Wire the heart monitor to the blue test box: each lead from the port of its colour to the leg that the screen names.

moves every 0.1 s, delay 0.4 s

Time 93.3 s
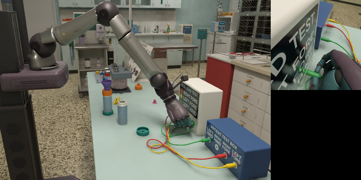C518 R558613472543588521522513403003t518534606i518558609m507545563r490543556l478542551e471498495

R486475503499505500500t499492500i499511500m500500505r500501504l501499504
R476464507498511499500t497484508i497521512l501499504
R461460516498520499500t498480515i498521517r500501503
R446462523497529499500t500483515r500500502l500500502
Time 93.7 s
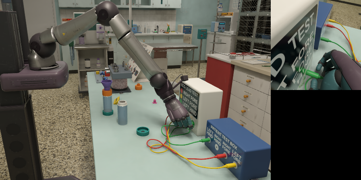C518 R557613471543588521522513403012t517528607i517565608m507543570r490541560l478540554e471498495

R434468528496535500500t502489509i500505505
R426474529496536500500t500496504r500499501e480467540
R423478529496535500500t500499501r500499501
R422480528496534501500
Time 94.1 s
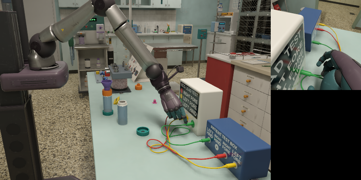C518 R548601475547588512505511401043t516508621i515588624m507544574r490542564l479539559e465485501

R422481529496534501500t499499500
R423480530496533501500
R425478530496533501500t499500500
R429477529497533502500
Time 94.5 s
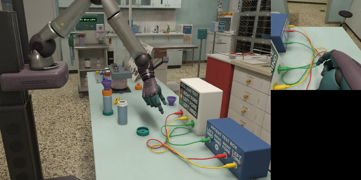C518 R528594482548587492472507404048t516504625i515590625m507544574r490541565l478539560e460476511

R436479525497531502500
R445483520498528502500
R458491514498523501500
R471500508499517501500
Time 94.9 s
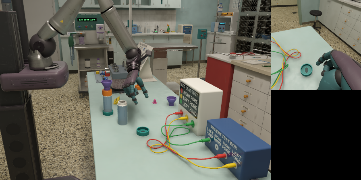C518 R504587491541587473440503420049t515503625i515590625m507544574r490540566l478539560e454469518

R483505503499511501500
hold
hold
hold
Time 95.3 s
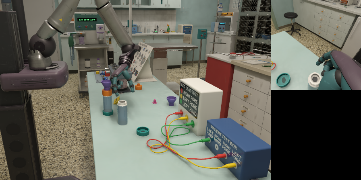C518 R487582497530586460419501441048t515504625i515590625m507544574r490540566l478539560e449465521

hold
hold
Rt500499500i501501501m500500501
Rt500496500i502505501m499501512r500500504l501500501
